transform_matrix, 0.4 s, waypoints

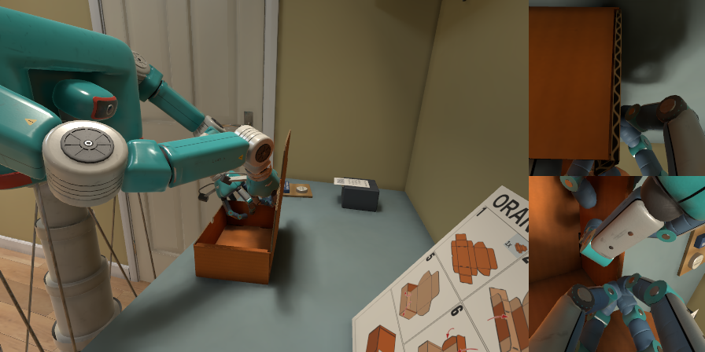R 503 132 88, 9 58 -81, 61 61 50, 0, tips 0 -3 123, 8 0 124, 0 6 124, -7 0 124. L 448 142 45, 60 1 -80, -59 68 -44, 11, tips 0 8 116, 16 0 118, 0 -16 119, -10 0 118. Base. Camera 605 -529 373, -16 94 -30, 98 18 2
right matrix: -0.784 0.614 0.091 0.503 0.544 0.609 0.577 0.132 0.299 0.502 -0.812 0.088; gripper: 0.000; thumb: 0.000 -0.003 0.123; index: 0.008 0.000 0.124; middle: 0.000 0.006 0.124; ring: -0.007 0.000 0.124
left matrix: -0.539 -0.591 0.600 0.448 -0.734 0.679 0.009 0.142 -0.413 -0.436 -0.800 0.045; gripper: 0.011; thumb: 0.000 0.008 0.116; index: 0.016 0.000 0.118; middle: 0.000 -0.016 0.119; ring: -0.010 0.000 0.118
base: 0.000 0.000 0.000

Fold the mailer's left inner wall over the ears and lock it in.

right matrix: -0.780 0.620 0.083 0.503 0.548 0.614 0.568 0.131 0.301 0.489 -0.819 0.071; thumb: 0.000 0.004 0.119; index: -0.003 0.000 0.118; middle: 0.000 -0.006 0.118; ring: 0.006 0.000 0.118
left matrix: -0.544 -0.596 0.591 0.449 -0.734 0.679 0.009 0.141 -0.406 -0.429 -0.807 0.037; gripper: 0.013; thumb: 0.000 0.013 0.119; index: 0.021 0.000 0.120; ring: -0.012 0.000 0.118
